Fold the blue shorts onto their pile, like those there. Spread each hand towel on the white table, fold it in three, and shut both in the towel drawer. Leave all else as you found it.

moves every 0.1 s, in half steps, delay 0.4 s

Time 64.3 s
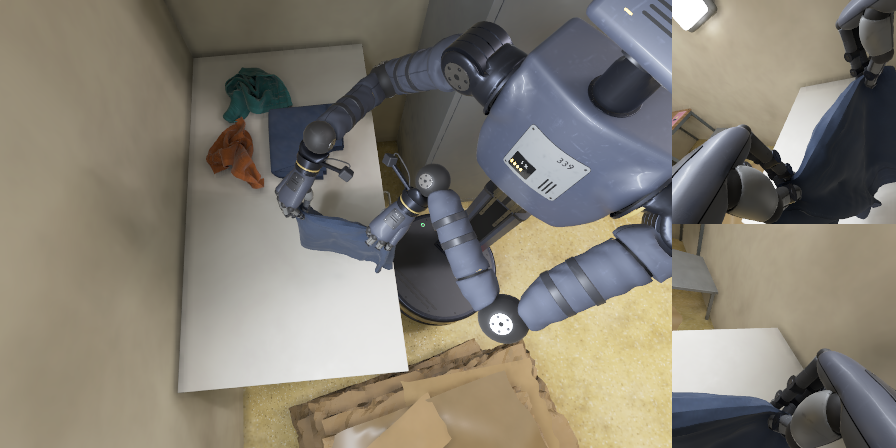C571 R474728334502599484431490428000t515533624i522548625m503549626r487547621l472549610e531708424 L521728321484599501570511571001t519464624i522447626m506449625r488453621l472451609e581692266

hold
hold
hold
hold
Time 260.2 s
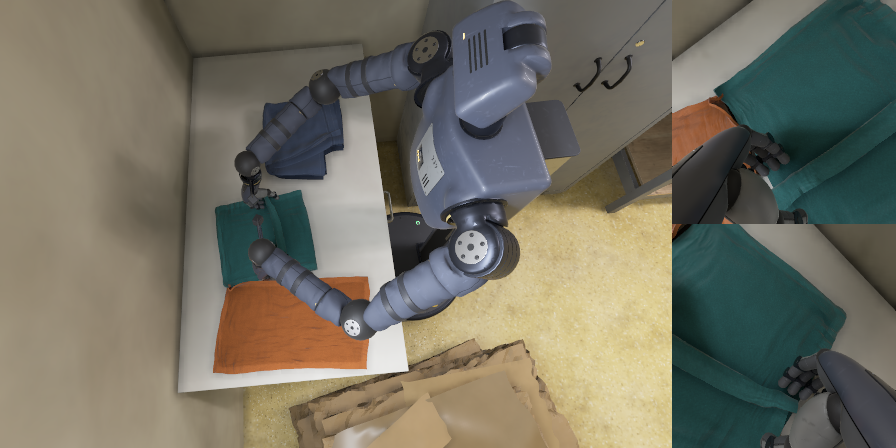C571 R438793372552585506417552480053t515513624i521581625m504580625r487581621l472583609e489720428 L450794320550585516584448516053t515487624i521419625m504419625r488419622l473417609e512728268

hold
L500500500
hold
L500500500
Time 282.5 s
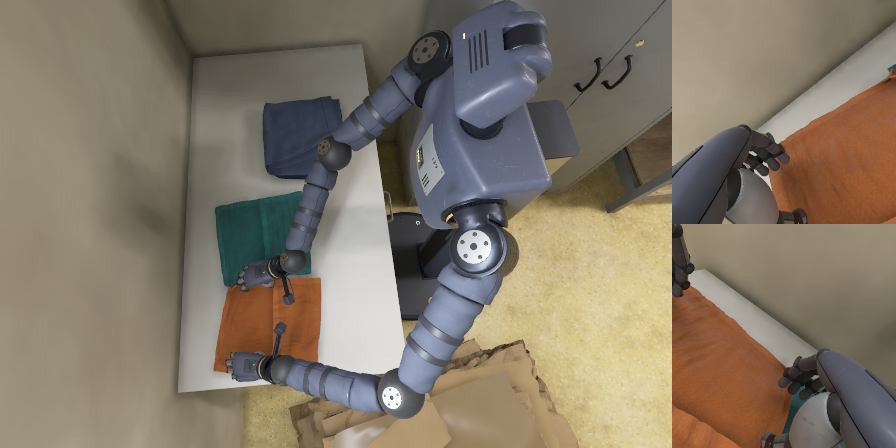C571 R435794299484598491402483489052t515513625i521580625m504581626r487581622l472583609e496724377 L432794247483598507599517499053t515487624i521419626m504420625r487419621l472417610e531709231

R459484566502496494500t500502500i500498500m500497500l500498500e476482555 L473482502498502493500t500496500i500502500m500501500l500504500
R459492566502496494500t500510498i500494499m500496499l500499500e479482552 L474490500498500495500t501484497i500508499m500504499
R458494569t499497501i500501501m500499501e485484548 L473494504497500497500t500497500i500501500m500501500
R458494569501498496500l500499500 L473492504497500497500t501488498i500507499m500505500
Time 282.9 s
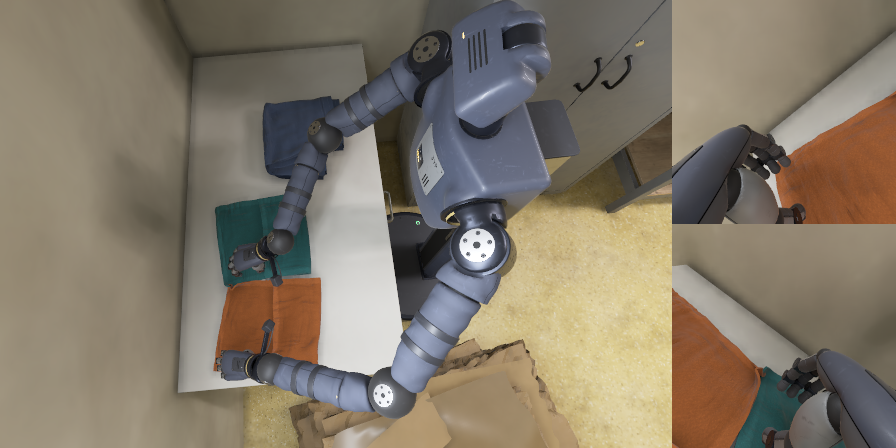C571 R427785312489599493402488487041t515519625i521575625m504575626r487575622l472578609e489721391 L426786248488599506599512498042t515482624i521425625m504424625r488425622l472421610e525704231

R457496571501498496500 L474492505497500497500t499508502i500497501m500499501
R455498570503498497500m500501500 L475496503497500497500t499507501i500497501
R453496570503498497500 L473496502499502497500
R453496570503498497500 L473496502500502496500
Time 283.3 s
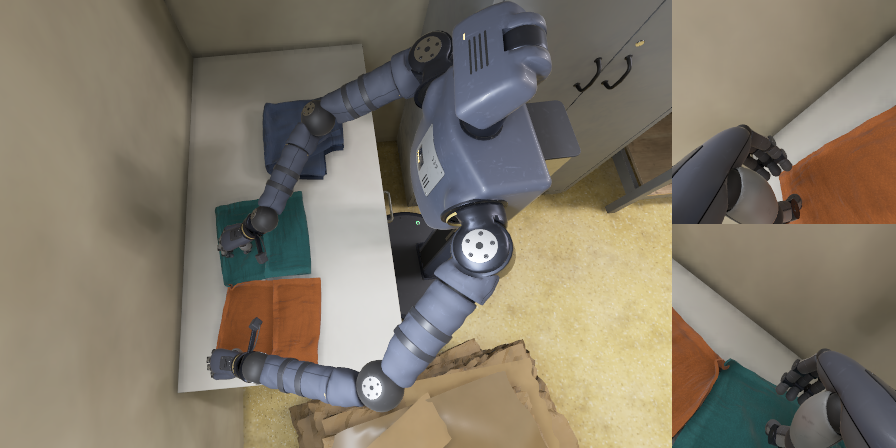C571 R419783326493600494402492484029t515526624i521570625m504571625r487573622l472576609e485718402 L420784248492600505600508497026t516471623i521431625m504428624r488427622l472425610e519703235

R452498571501498496500 L475496503498500495500
R452500573501498496500e491480522 L477498504497500497500
R454498568501498496500 L479498505
R473498541 L487500501498500499500
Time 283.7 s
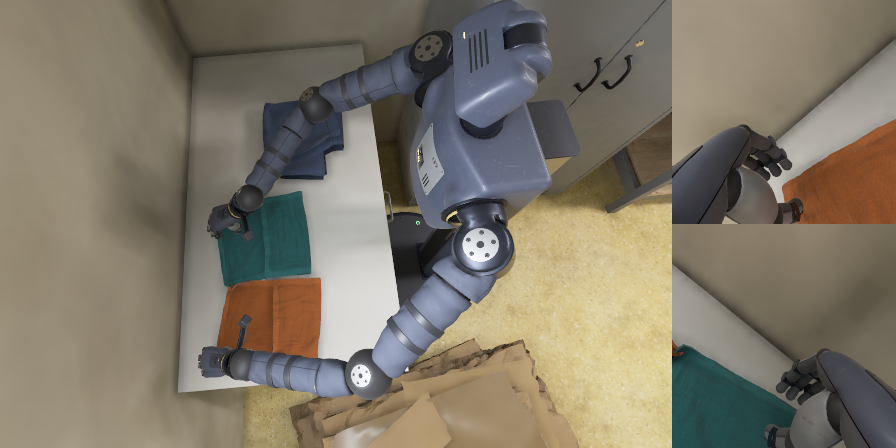C571 R409782341495600496402495483036t514521625i521573626m504573626r487573622l472575609e483715411 L415783249495600503600505496035t515478624i521428626m504428625r488427622l472425610e514703241

R492500514
hold
L502500501
hold
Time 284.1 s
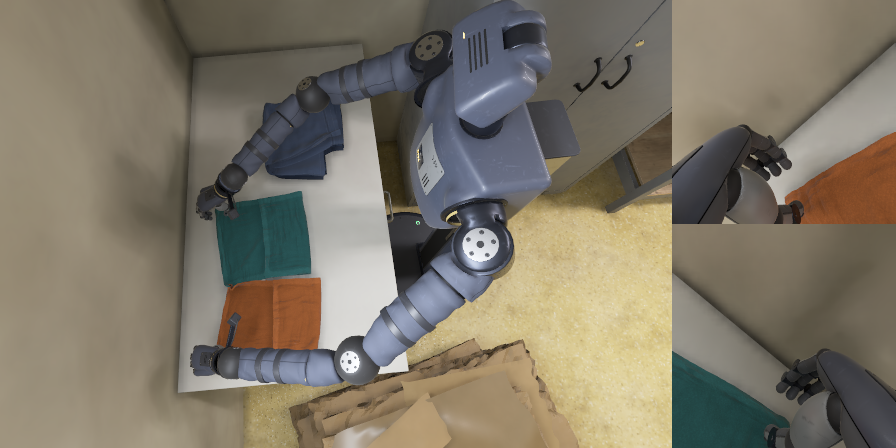C571 R399782357498600497402498481036t514521625i521573626m504573626r487573622l472575609e481711415 L410782250497600502600503496036t515479624i521428626m504427625r488427622l472425610e509704247

R500500500
hold
R500504500e499504502 L500504500e498500499
R500516500e499516502 L500516500e498514499
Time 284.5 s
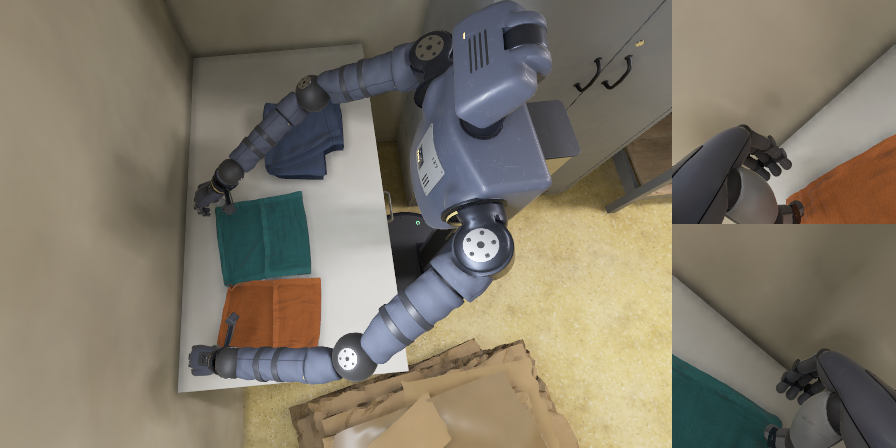C571 R398782359498600497402498481036t514521625i521573626m504573626r487573622l472575609e481711416 L409782250498600502600502496036t515479624i521428626m504427625r488427622l472425610e508704248

R500534500e500534500 L500532500e500532500
R500546500e501544498 L500546500e499544504
R500552500e501546496 L500552500e497548507
R500546500e501542498 L500546500e498544506
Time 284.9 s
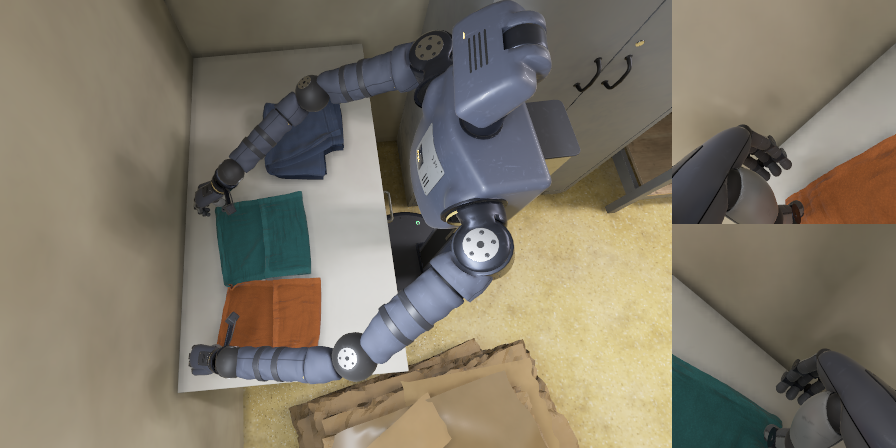C571 R398782359498600497402498481036t514521625i521573626m504573626r487573622l472575609e481711416 L409783250498600501600502496036t515479624i521428626m504427625r488427622l472425610e508704248

R500538500e500540500 L500538500e500540500
R500526500e497536507 L501526498500500500500e501532492
hold
hold
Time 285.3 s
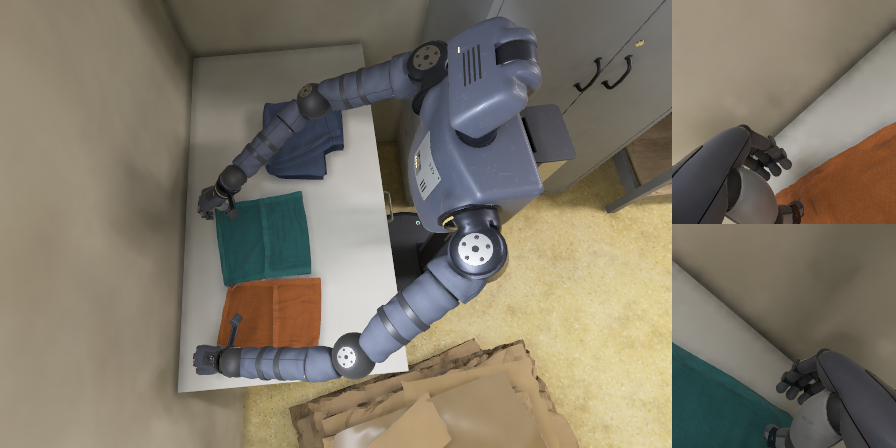C571 R398791358498600497402498481036t514521625i521573626m504573626r487573622l472575609e481720415 L409792250498600502600502496036t515479624i521428626m504427625r488427622l472425610e507713249

hold
hold
L501502503
R500504500
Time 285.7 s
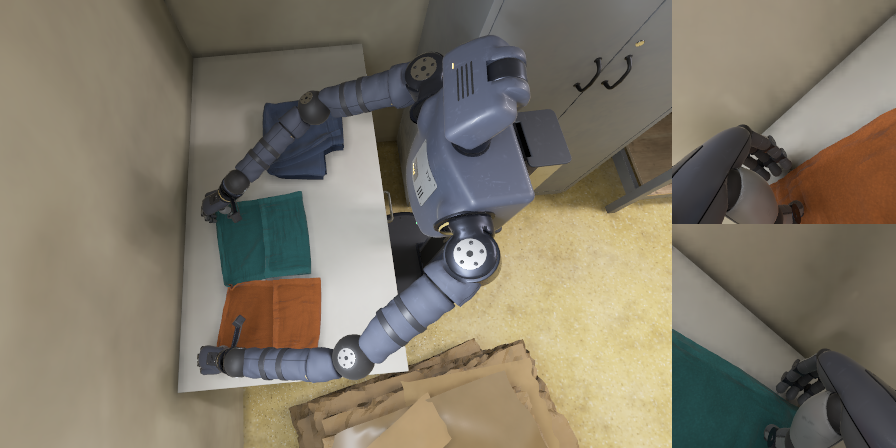C571 R398798359499600498402498481036t514521625i521573626m504573626r487573622l472575609e481727416 L409798250498600502600502496036t515479624i521428626m504427625r488427622l472425610e508719248

R500508500 L500506500
R500512500502498501500 L500510500
R500514500 L499514502
R500514500 L500514500
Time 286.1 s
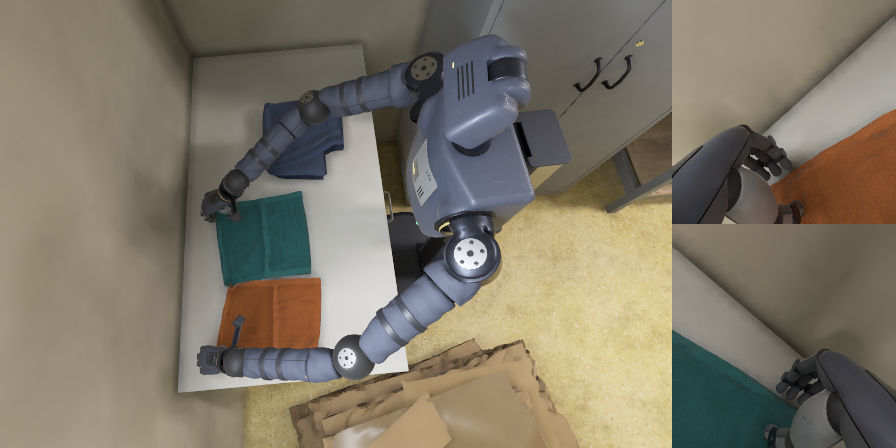C571 R398797359498600497402498481036t514521625i521573626m504573626r487573622l472575609e481726416 L409797250498600502600502496036t515479624i521428626m504427625r488427622l472425610e508719248

R500514500 L502514501
R500514500499500502500 L502514501
R500514500 L499514502
R500514500 L499512502
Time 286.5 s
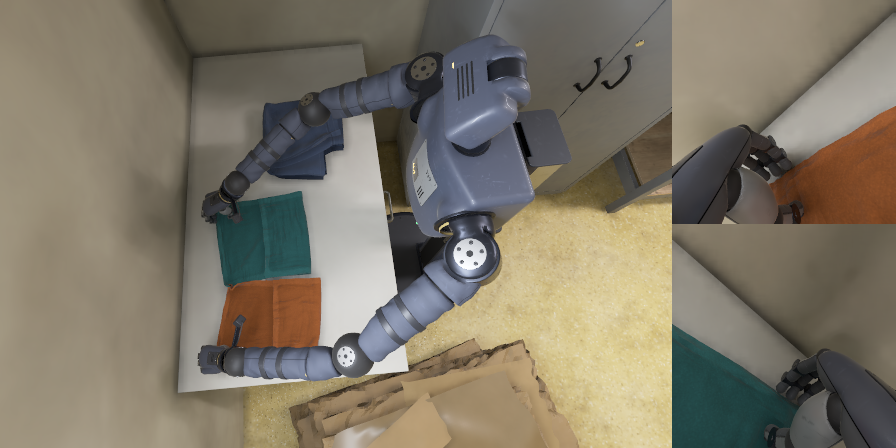C571 R398799359498600498402498480036t514521625i521573626m504573626r487573622l472575609e481727414 L409799250498600502600502496036t515479624i521428626m504427625r488427622l472425610e507720249

R500512500t501500500
Lt501500500
Rm499500500
Rt502500500 Lm501500500
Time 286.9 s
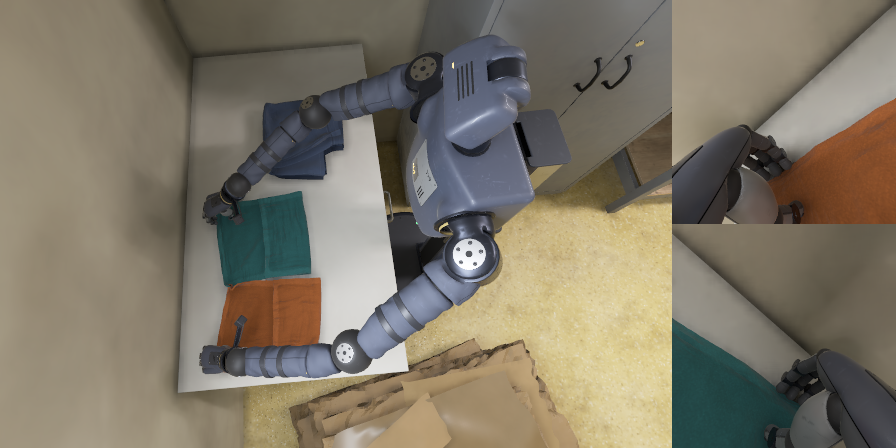C571 R398802358497600498402497480037t514521625i521573626m504573626r487573622l472575609e482729413 L409802250498600502600502496036t514479624i521428626m504427625r488427622l472425610e507722251

Rt501506500i500494500m500495500r500495500l500495500 Lt501496500i500506500m500505500r500505500l500504500
R502512501 L503508499
R504512501i500493500m500495500r500495500l500495500 L504508500i500506500m500505500r500505500l500504500
R506512502t501505500i500493500m500495500r500495500l500495500 L504508500t501496500i500506499m500505500r500505500l500505500
R505512504t501505500i500493500m500495500r500495500l500495500 L504508500i500506499m500505500r500505500l500505500
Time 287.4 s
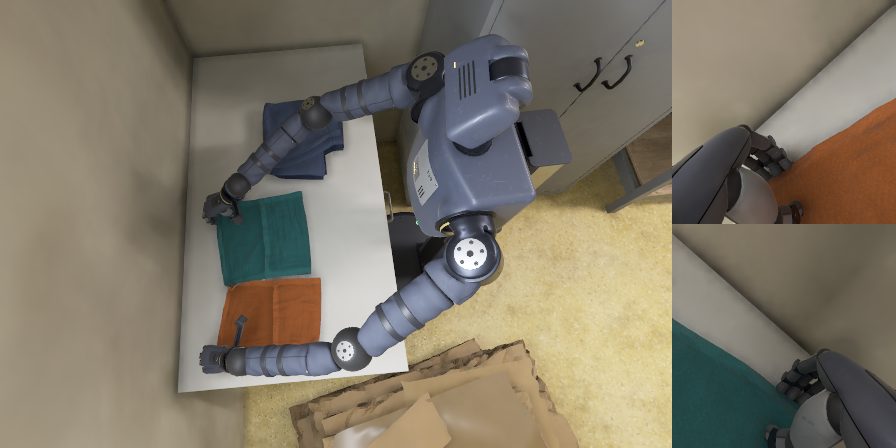C571 R398802358497600498402497480037t514521624i521573626m504573625r487573622l472575609e482729412 L409802250497600502600503496036t514479624i521428626m504427625r488427622l472425610e506723252

R505512504t501505500i500493500m500495500r500495500l500494500 L507508498t501497500i500506500m500505500r500505500l500505500
R506512502t501505500i500493500m500495500r500495500l500494500 L506508500t501497500m500505500r500505500l500506500
R506512502t501505500i500493500m500495500r500495500l500494500 L506508500t500497500i500504500m500504500r500505500l500506500
R506512502t501505500i500493499m500495500r500494500l500494500 L507508498t500497501i500506500m500504501r500505500l500506500
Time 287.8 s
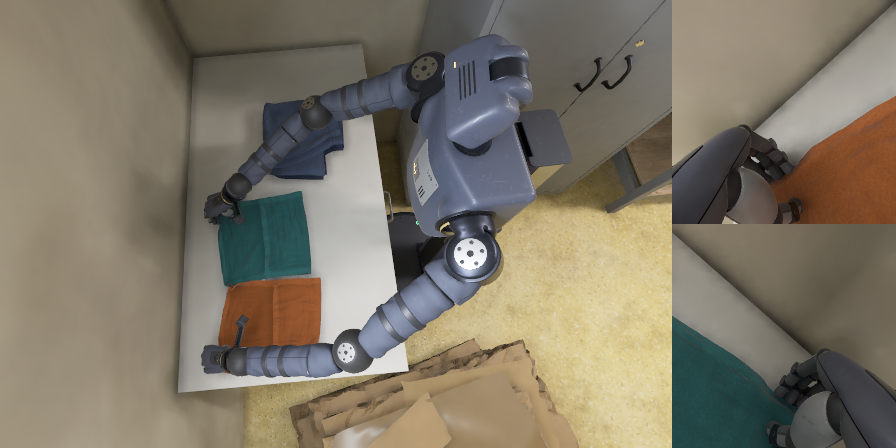C571 R399802358497600498402497480025t514526624i521565626m504567625r487567622l472569609e482729413 L410802250497600502600503496026t514475624i521434626m504433625r488433622l472430610e507722251

R507512503t501506500i500492499m500495500r500494500l500494500 L507508498t500497501m500504501r500505500l500506500
R507512503t501506500i500493499m500495500r500494500l500494500 L507508498t500497500i500506500m500505500r500505500l500506500
R507512505t501506500i500494499m500495500r500494500l500494500 L507510498t500495500i500507500m500506500r500505500l501506500
Rt501507500i499497499m500495500r500494500l500494500 L507510498t500494500i500507499m500506499r500505500l501506499
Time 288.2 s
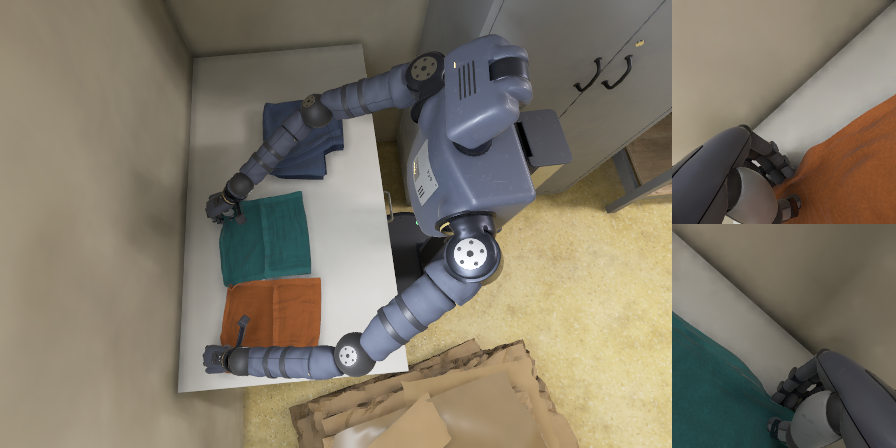C571 R400802359497600498402497480014t514530625i521557626m504560625r487561622l472562609e482729415 L411802250497600502600503496016t515471624i521440626m504439625r488439622l472437610e508722249

R505512504t500503499m500494500r500494500l500495500 Li500508498m500506499r500505500l500506499
Rm500494499 L505510498t500493499i500503499m500506499r500505500l500505500
Rm500493499 Lt500497499m500506499r500505500
Rt502518495i500491497m500497498 Lt500496499i499503499m500504499
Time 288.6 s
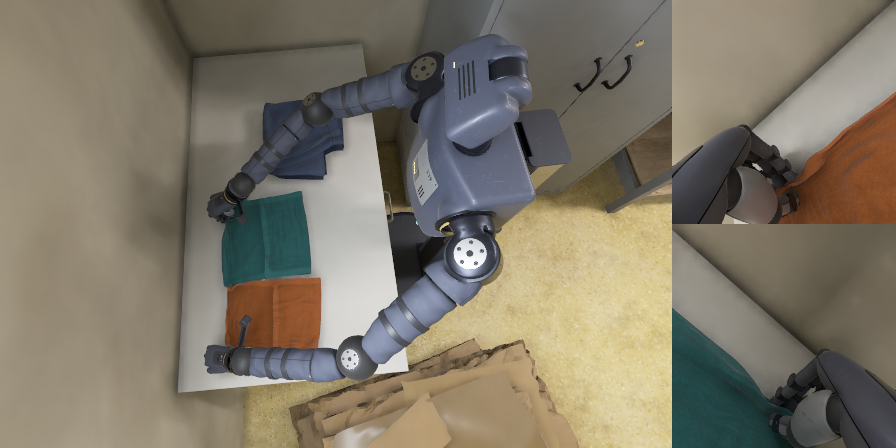C571 R401802359497600498402496480005t515534625i522553626m504555626r487553622l472554610e483729416 L412802250497600502600503496008t515468624i521445626m504444626r487445622l472444610e509721247

Rt504534487i499483493m501493496 Lt502478493i498513496m501505497
Rt507548475i497475487m501490493 Lt504463483i498521491m501509494
Rt507548472i497474486m501488492 Lt506454473i497526486m501512492
R499512502t508547473m501488493 Li498527486m501513493
